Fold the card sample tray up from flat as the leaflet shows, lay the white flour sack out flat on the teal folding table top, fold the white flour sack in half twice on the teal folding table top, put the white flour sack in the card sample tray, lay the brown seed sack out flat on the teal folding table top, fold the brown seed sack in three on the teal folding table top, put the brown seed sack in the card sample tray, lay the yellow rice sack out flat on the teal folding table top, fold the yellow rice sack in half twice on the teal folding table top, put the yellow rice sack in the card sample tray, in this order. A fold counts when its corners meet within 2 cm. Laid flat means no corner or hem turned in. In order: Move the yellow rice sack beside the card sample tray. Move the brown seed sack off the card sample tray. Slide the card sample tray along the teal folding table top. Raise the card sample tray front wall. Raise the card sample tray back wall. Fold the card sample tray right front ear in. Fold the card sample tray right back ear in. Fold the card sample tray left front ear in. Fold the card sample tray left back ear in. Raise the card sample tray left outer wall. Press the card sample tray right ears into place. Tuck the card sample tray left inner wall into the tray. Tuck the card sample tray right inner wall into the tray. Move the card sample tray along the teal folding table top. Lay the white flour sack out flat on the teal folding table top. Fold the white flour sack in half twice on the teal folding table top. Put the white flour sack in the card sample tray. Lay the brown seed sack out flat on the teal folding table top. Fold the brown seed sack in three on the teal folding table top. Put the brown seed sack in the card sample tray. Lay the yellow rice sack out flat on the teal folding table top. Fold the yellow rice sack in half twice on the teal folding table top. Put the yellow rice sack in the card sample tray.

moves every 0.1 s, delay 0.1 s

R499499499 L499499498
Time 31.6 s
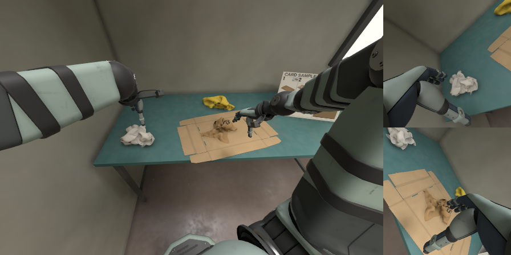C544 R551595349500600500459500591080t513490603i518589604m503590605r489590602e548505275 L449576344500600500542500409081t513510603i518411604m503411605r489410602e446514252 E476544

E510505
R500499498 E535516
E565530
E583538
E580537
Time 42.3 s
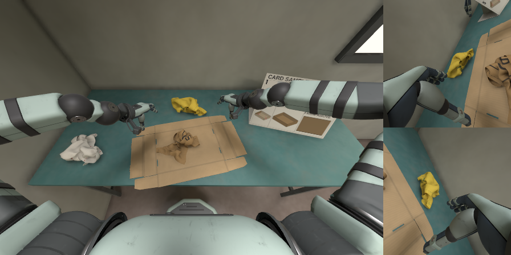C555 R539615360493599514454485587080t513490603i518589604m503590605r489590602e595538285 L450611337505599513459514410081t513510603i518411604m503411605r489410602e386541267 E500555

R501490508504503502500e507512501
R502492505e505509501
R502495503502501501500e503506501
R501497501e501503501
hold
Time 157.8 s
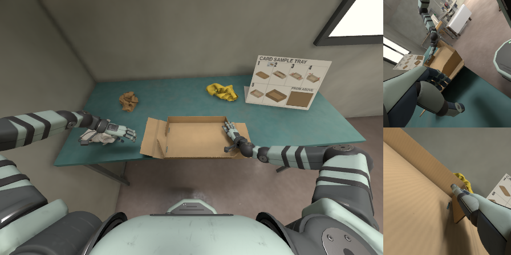C555 R551668352478592533500466594025t547587562i523621580m504628586r485622582e607588283 L414643327516599501401516498050t513492605i518430606m503429605r490429602e384555273 E500555

L492504498
hold
hold
Rm500500501
Ri499499501
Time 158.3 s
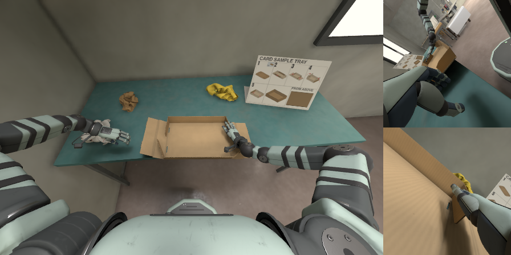C555 R551668352478592533500466594025t547587562i522621580m504628585r485622582e607588283 L407647326517598500402517499050t513492605i518430606m503429605r490429602e384558273 E500555

L501499500
L502498500
hold
L501499499
hold
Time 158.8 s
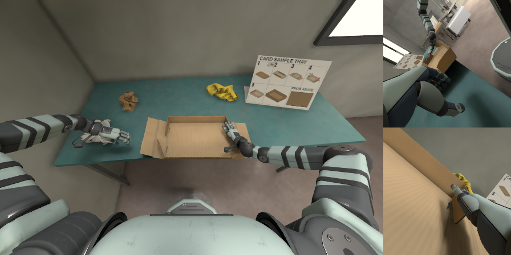C555 R551668352478592533500466594024t547587562i522620581m504629586r485622582e607588283 L408646326517599500402517499050t513492605i518430606m503429605r490429602e384558274 E500555

hold
L503520499500499498500t500504500i500496500m500496500r500496500
L506539499500499496500t500507500i500492500m500493500r500492500
L511536499500500496500t500510500i500490500m500490500r500490500
Rm500500499 L517521500500500497500t500511500i500489500m500489500r500490500
R501500499 L523508499501500498500t500511499i500492500m500489500r500492500
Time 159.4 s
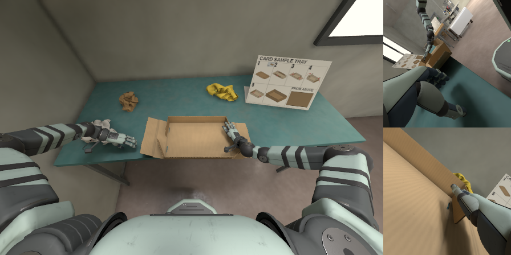C555 R551668352478592533500466594024t547587562i522620581m504628586r485622582e607588283 L411659326522598500402522498068t513501605i518420606m503421605r489420602e385568277 E500555

L526500498t500510497i500490497m500489499r500490499
L527497498500500499500t500511495i500490496m500489497r500488497
L527496499t499512494i500486493m500489495r500488495e501501502
L524491500500500499500t499511494i500488493m500489493r500488493e500499500
L521485499500500498500t500511493i500487491m500488491r500490493e500492499
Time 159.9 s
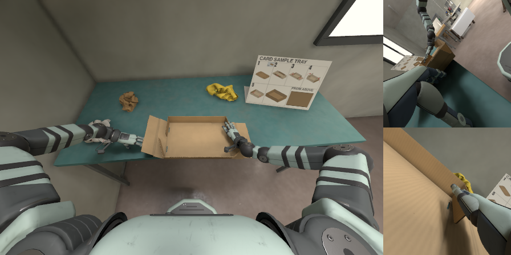C555 R551668352478592533500466594024t547587562i522620581m504628585r485622582e607587283 L425660326524597500403524498081t512518599i518405602m503403602r489403599e386569278 E500555

Ri500500501 L521483499t500510492i500487490m501486488r500490492
L521484498500500500500t501508493i500487490m501487488r500491493
L521486498500500502500i500491491m501490490r500494495
Ri500500499m500501500 L520487499t500502497i500493493
Ri501501498 L520488499500500503500
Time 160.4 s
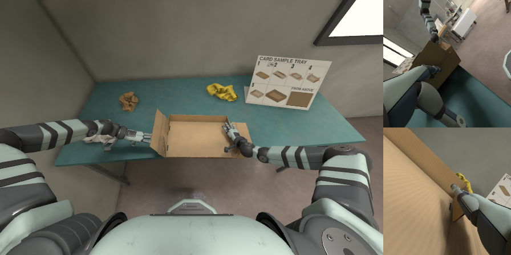C555 R551669352478592533501466594025t547587562i522620582m503629585r485622582e607588283 L436652327524597500403524498081t513530590i517390592m504386586r489390588e386564278 E500555

Ri500500499m501499501 L518488499500500503500i500500499m499499500
Rm502499501 L511492499m499500502
Rm503499501 L504497499m498501502
Ri500499501m503499502 Lm498501502
Ri500499502 Lm498501502
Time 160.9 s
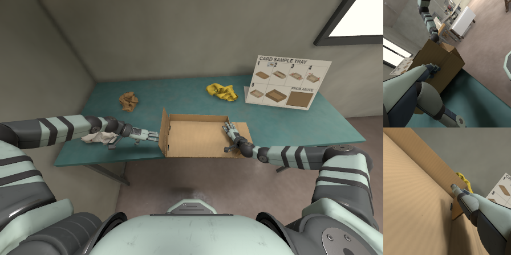C555 R551669352478592533501466594025t547587562i522620581m502630585r485622582e607588283 L442648326521598500402521498081t512531589i517390590m504387588r489389588e387560279 E500555

Rm504498502 Lm499501502
Ri500500501m504499501
Ri500501499 Lm499500501
Ri500499500m504499501 Lm499500500
Ri500497503 L496503500
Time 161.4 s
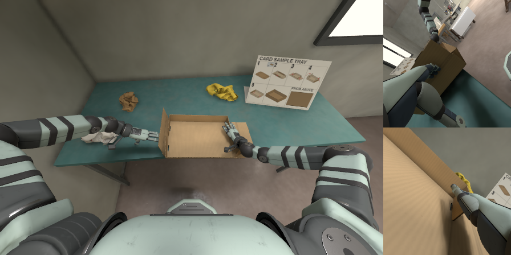C555 R551669352478592533501466594025t547587562i522620583m503629585r485622582e607588283 L442648327521598500402521498081t512531589i517390590m503389591r489389588e387560279 E500555

Ri500502498 L489510500
Ri500504495m504499501 L484515499
L483516499
Ri500503496m503499501 L482515499m500499500
Ri500503496 L481514499
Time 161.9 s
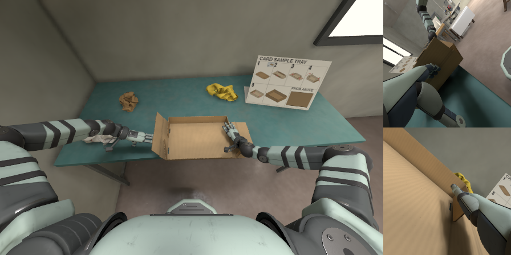C555 R551669352478592533501466594024t547587562i522619583m505629586r485622582e607588283 L435655327521598500402521499081t512531589i517390590m503389591r489389588e387563279 E500555

Ri501503495m501499501 L480512500m501500500
Ri501502496 L478509499
Ri500502496m499500500 L475505499
Ri500502495 L473502499
Ri500502495m498501499 L472501499
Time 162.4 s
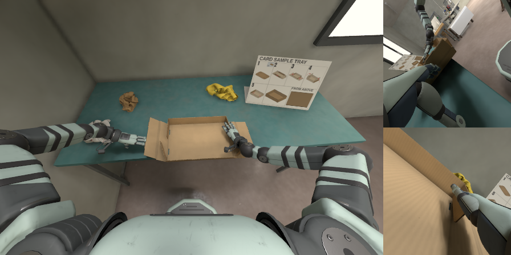C555 R551669352478592533500466594024t547587562i523620582m506628587r485622582e607588283 L422660326521598500402521498081t512531589i517390590m503389591r489389588e386567279 E500555

Ri500501495 L472500499
Ri500501495 L479500499
Ri500501495 L491500499
Ri500501496
Ri500501498
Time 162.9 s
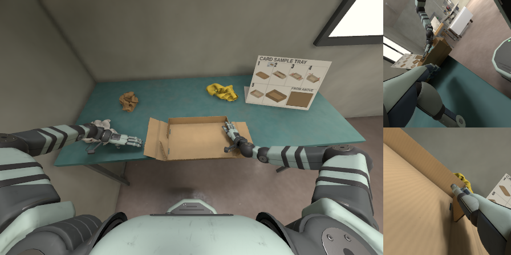C555 R551669352478592533500466594025t547587562i523622577m504629586r485622582e607588283 L412661326521598500402521498081t512531589i517390590m504389591r489389588e385569278 E500555

hold
Ri499501501
R501495500
R501486500501500500500i499500502
R502479500502499500500
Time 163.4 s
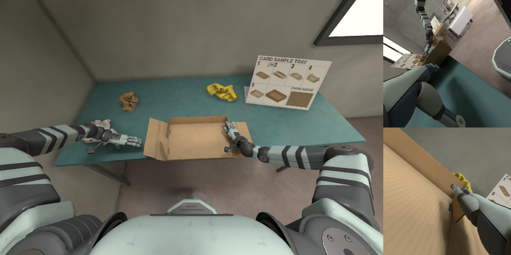C555 R551667352478592533500466594026t547587562i523623577m504629586r485622582e607587282 L412661326521598500402521498081t512531589i517390590m504389591r489389588e385569277 E500555

R503477501502497501500i500499503
R507477505504495501500i500498503
R511475509507491502500i500498503 L500499499
R513475511508489502500
R515475512509489502500
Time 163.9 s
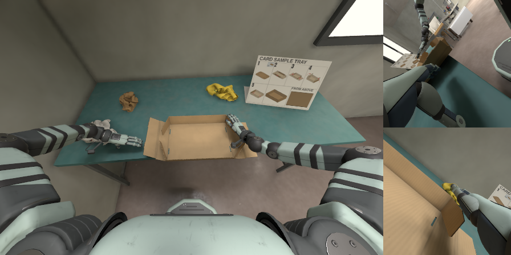C555 R555655355473588538491459591025t547587562i522621581m504629586r485622582e612581278 L412661326521598500402521498081t512531589i517390590m504389591r489389588e385569277 E500555

R512480509507491502500
hold
R501498500
hold
L500499499
hold
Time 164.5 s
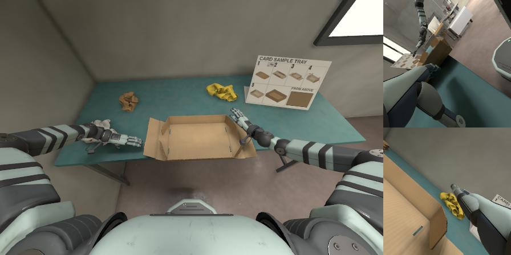C555 R558648359467585541483452586025t547587562i522621581m504629586r485622582e614579274 L412661326521598500402521498081t512531589i517390590m504389591r489389588e385569277 E500555

hold
R500498498
hold
R500499498
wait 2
R504502496500492500500e502504496
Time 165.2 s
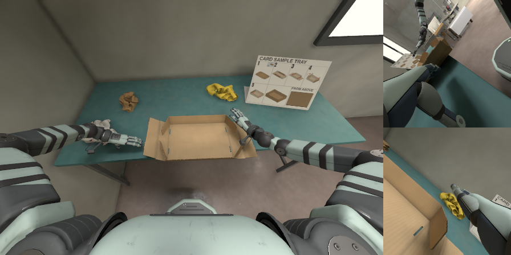C555 R558648358467585541483452586025t547587562i522621581m504629586r485622582e615578274 L412661326521598500402521498081t512531589i517390590m503389591r489389588e385569277 E500555

R507506493501486500500e502504496
R508510491500487500500e500504499
R505511492500491500500
R502513492
R500514492500499500500
